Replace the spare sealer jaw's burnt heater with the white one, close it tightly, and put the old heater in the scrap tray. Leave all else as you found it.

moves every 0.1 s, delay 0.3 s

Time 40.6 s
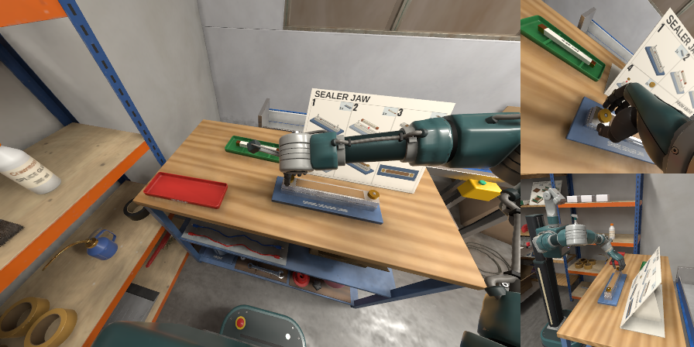C548 R523608340499600501544500590033t515522624i521571626m504571625r487571621l472573609e590532289

R499500499499557500500e467512517
R499500499499552500500e469503512
R499500499499544500500e472493507
R499499499500531500500e480490503
R499499499500515500500
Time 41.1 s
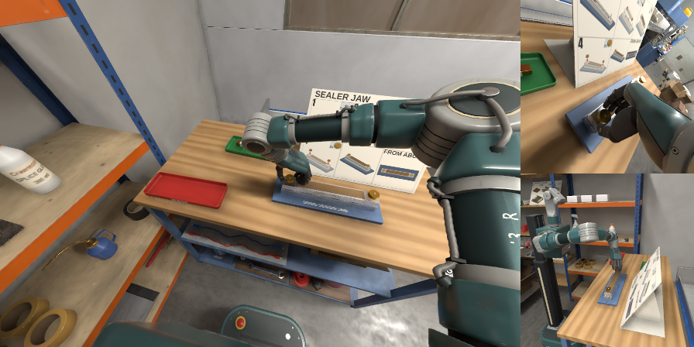C548 R524609340500600501600500505033t515522624i521571626m504571625r487571621l472573609e567534301

hold
hold
hold
hold
hold
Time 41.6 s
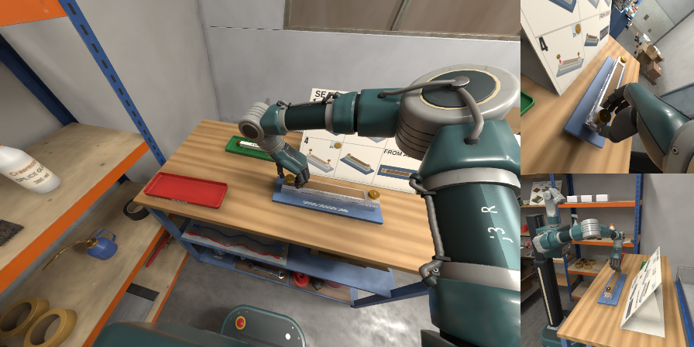C548 R524608341500600501597500477033t515522624i521571626m504571625r487571621l472573609e562531302

R498500499
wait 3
Rt500502500i500497500m500497500r500498500l500497500
R499499499500498500500t500504500i500494500m500495500r500496500l500495500
R499499499500497500500m500495500l500495500
R499499499500495500500t500504500i500499500m500495500r500496500l500495500
R499500500500491500500t500503500r500496500
R498500500500486500500t500500501m500499500
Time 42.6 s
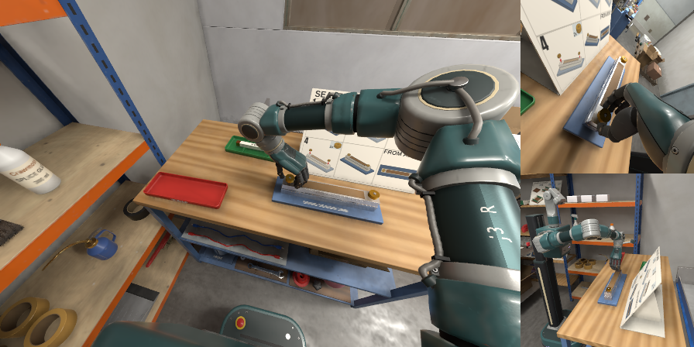C548 R524608340500600500598500478029t515524624i521568626m504568625r487569621l472571609e562532302

R499500499500477499500t500505499i500493499m500498499r500494500l500495500
R499500499500467499500t501511497i500490498m500496498e511488493
R499500499500455499500t500508498i500493499m500497499
R498499499500447500500t500509498i500494498
R498499498500442500500t500510497i499493498m500497499e536488480
